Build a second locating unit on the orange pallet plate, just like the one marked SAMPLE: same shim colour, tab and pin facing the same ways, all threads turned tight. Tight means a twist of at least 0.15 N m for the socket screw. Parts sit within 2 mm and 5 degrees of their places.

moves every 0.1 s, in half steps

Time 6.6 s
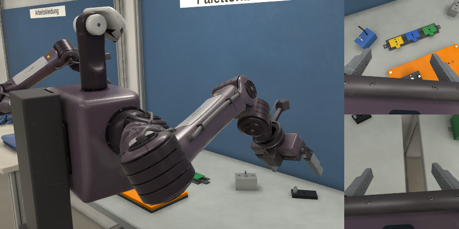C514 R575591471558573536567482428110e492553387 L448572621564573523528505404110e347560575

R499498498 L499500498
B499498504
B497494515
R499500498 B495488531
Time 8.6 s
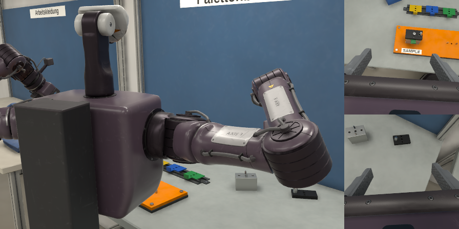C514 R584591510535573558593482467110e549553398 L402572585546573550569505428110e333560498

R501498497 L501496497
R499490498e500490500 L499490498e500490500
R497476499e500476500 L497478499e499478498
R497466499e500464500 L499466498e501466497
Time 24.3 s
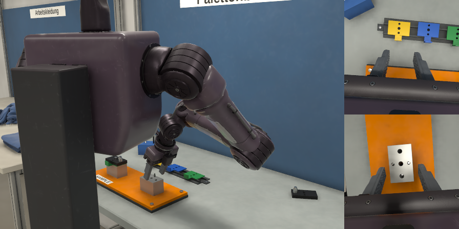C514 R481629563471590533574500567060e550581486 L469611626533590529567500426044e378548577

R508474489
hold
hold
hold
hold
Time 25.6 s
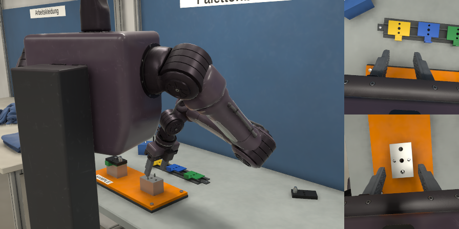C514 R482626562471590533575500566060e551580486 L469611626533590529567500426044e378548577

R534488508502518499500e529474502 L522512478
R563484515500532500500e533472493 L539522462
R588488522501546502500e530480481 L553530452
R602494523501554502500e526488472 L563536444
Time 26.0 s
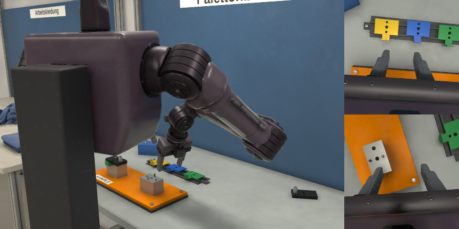C514 R497624567481590540590500543070e558575484 L478617618532590529567500426044e382552577

R609500519500556500500 L564540439
R607504516500558500500 L566540438502500499500
R605508512500558500500 L566542438
R605508512502558499500 L564538442502500499500
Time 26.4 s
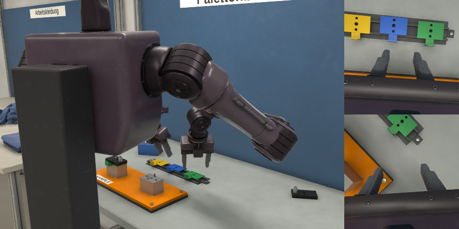C514 R521625570500590544600500500070e562573478 L493626604533590529567500426044e393559578

R606508509502558499500 L561536445
R604510506500558500500 L552534450
R603508504500558500500 L543526458502500499500
R601508501501558497500 L533520468
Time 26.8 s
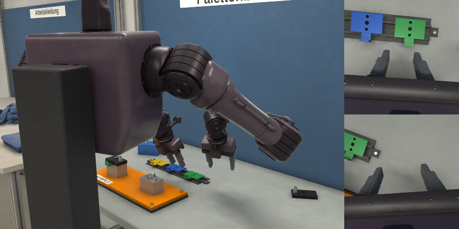C514 R545627572519590540590501456070e564572475 L504633595533589530567500426044e404564576

R599508497501558497500 L521514477
R596508495500558500500 L512508484
R594508488500558500500
R594508484501558497500e485512515
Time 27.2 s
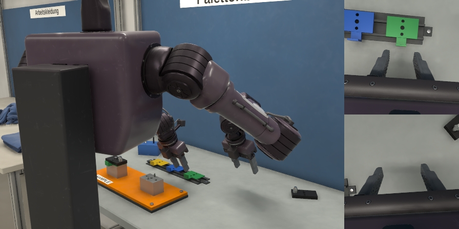C514 R567630570535590528562500421070e563571477 L507635592533589530567501426044e407566575

R592508480501558497500e483514519
R588508476500556500500e488504523
R588506476499556498500
R586508473499556498500
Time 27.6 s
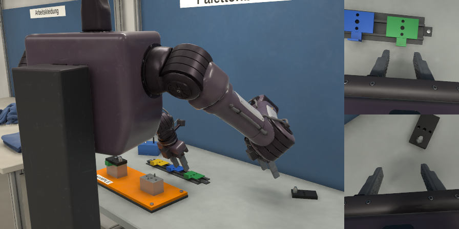C514 R587632565543590510522500403070e561573481 L507635592533589530567500426044e407566575

R582508470501556497500
R573504471501552497500
R559504474500542500500
R542502481500532500500
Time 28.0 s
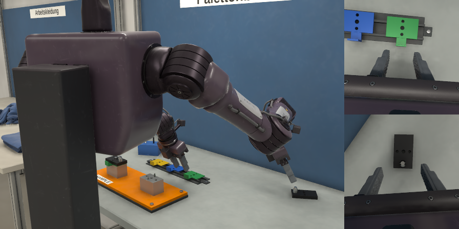C514 R603634560544590494486500401070e560570486 L507635592533589530567500426044e407566575

R528500484499522498500 L497498499
R515498489501512497500
R504496495502506499500
hold
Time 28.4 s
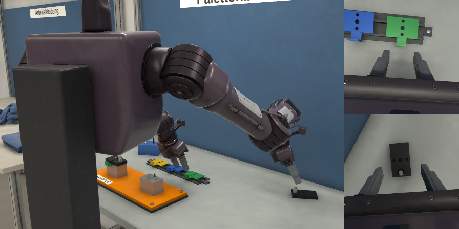C514 R606634558544589490477500403070e561569488 L507635592533589530567500426044e407566575

hold
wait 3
R496496500 L496498500
R494496501
hold
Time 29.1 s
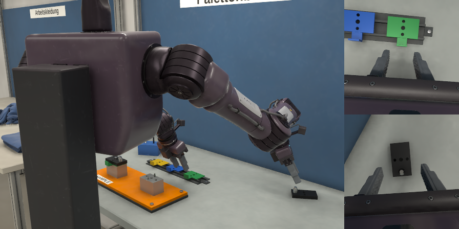C514 R606634559544589490478500403070e560569488 L507635592533589530567500426044e407566575

hold
hold
L506516506
L512536514
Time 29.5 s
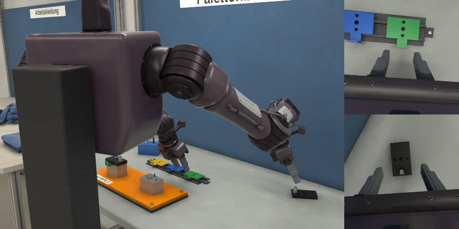C514 R606634559544589490478500403070e560569488 L508638594533589530567500426044e407566575

L516546516501502497500
L516546516
L511536512
L507526508500500500500
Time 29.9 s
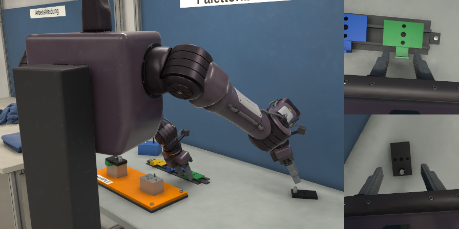C514 R606634559544589490478500403070e560569488 L511647597534589530566500425044e411568574

L504514503
hold
hold
L496498500500500500460
L496500500500500500460
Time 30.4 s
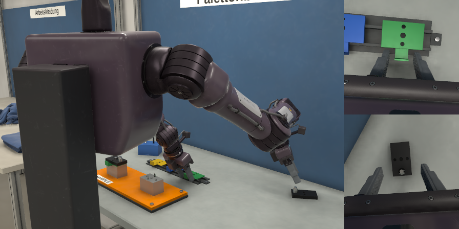C514 R606634559544589490478500403070e560569488 L512648597534589530566500425044e412568573

L497500499500500500460
hold
hold
L497498499500500500469
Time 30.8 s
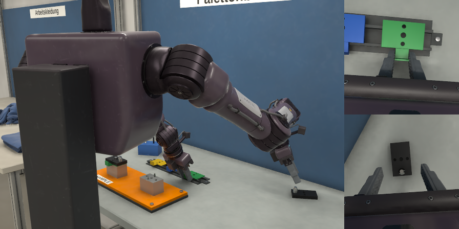C514 R606634559544589490478500403070e560569488 L512648597534589530566500425024e412568573

hold
hold
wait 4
L496478497
L493456495
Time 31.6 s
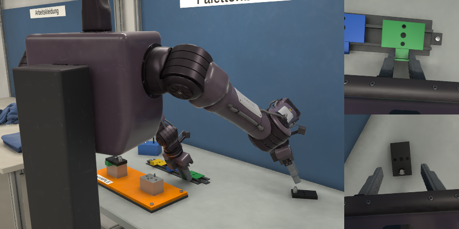C514 R606634559544589490478500403070e560569488 L512647597534589530566500425024e412568574

L480438481
L465430467
L450430455
L441438448500498500500
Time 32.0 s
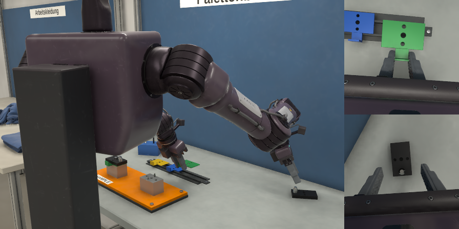C514 R606634559544589490478500403070e560569488 L505633591534589530566500425024e404565575

L437452441
L432464435500500500500
L428478433
L427490431
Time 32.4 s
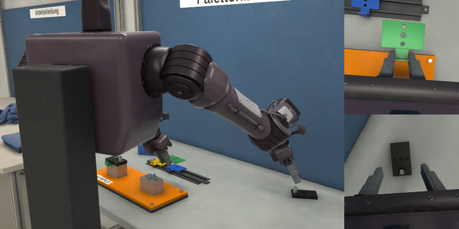C514 R606634559544589490478500403070e560569488 L491624578534589530567500425024e393564574

L428498433
L432500435500498500500
L441502444
L455502456
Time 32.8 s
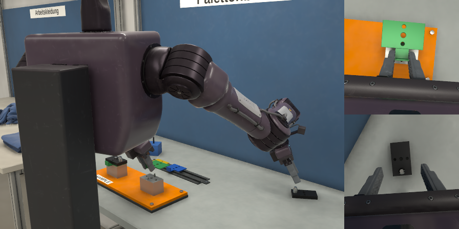C514 R606634559544589490478500403070e560569488 L476624564534589531567500426024e382564571

L469502469
L478504478
L489502488
hold
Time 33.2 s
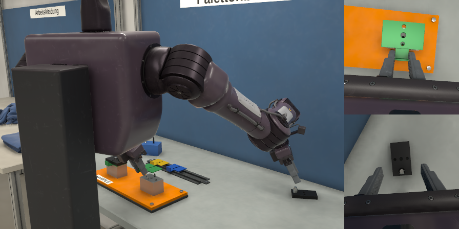C514 R606634559544589490478500403070e560569489 L471625560534589531567500426024e378564569

hold
R498498497
hold
L499504498
L502518499498502501500
L502526499
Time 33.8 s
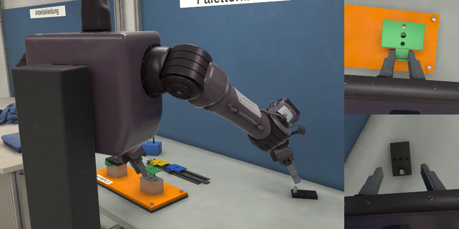C514 R606634559544589490478500403070e560569488 L472627560533589530567500426024e377564569

L500524500498502501500
L499518498
L499514498
L496512497
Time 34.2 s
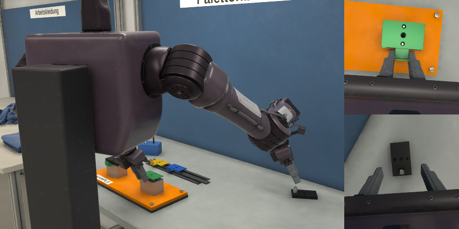C514 R606634559544589490478500403070e560569488 L472632560533590529566499425024e376564568

L497512499
L499508498
L499502498
hold
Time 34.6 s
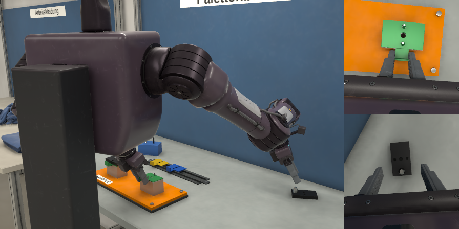C514 R606634559544589490478500403070e560569488 L472634560533590529566500425024e375564568

hold
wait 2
L499502498
hold
hold
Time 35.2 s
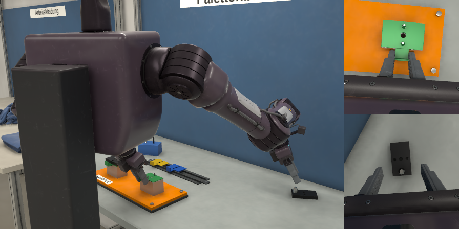C514 R606634559544589490478500403070e560569488 L472634560533590529566500425024e375564568

L498502497498500501512
L498500497
hold
hold
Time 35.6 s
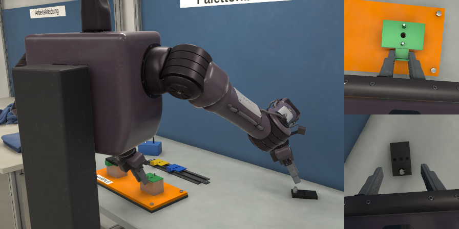C514 R606634559544589490478500403070e560569488 L472634560533590529566500425026e375564568

L499500498500500500500
hold
hold
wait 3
L499496498
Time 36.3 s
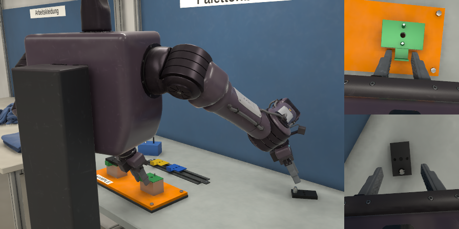C514 R606634559544589490478500403070e560569488 L472634559533590529566500425036e376565568

L494486494
L490474490
L486460487
L482452485
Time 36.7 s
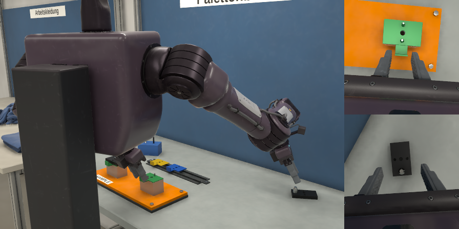C514 R606634559544589490478500403070e560569488 L470629558533590529566500425036e376564568

L482454485e521484521
L486460487e525476528
L492476493e520484519
Le509494509
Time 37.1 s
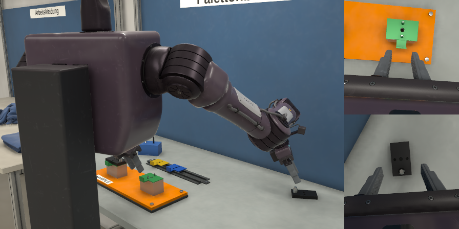C514 R606634559544589490478500403070e560569488 L467621556533590529566500425036e379561572

hold
hold
R505518497500498500500 L488498507500488500491e508490507
R516538496 L478496519498474501500e519474522
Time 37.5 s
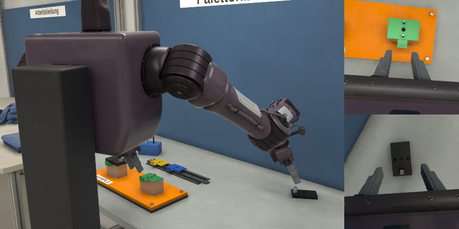C514 R606636559544589490478500402070e561569488 L466621556532590530569500428036e380560573

R522546494 L473494529498464501500e531442540
R523544496 L467494535499458503500e542414550
R519540494 L460494539497452504500e544402546
R515532494500498500460 L452492545497446502500e534404532
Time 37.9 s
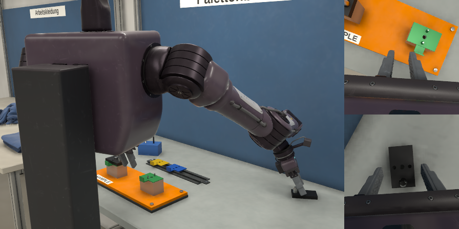C514 R612646558544589490478500402070e561568489 L459620564520591537588500452027e388543582

R509520495500498500460 L447490548497442502500e517422518
R503506496502500499460 L445490549497442502500e504438507
L441490554498442501500e489442501
R496498497499500498460 L437488560498442501500e479440496
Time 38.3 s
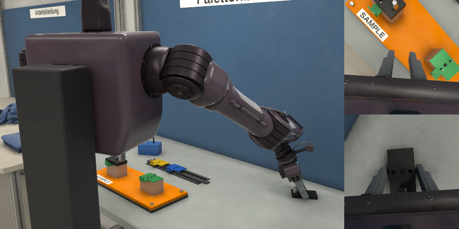C514 R613649558544589491479500402048e561568489 L448618576502591540600500495027e388528584

R497496499499500498460 L433488565496444500500e466438489
R497496499500500500490 L427488571496446500500e455440481
R496498497500500500490 L426486573498452501500e453456478
R496496497500500500490 L427486571500460500500e447484475
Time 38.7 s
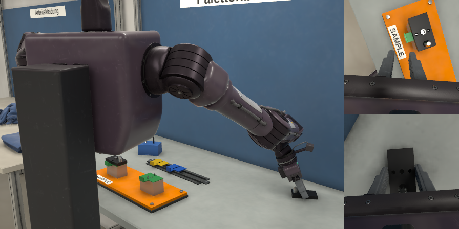C514 R613649558544589490479500402048e561568489 L432615592486592536594500535027e379516580

L437488563500470500500e451500477
L447490553500480500500e459502480
L460492539500486500500e471502484
L472494525500490500500e483502491
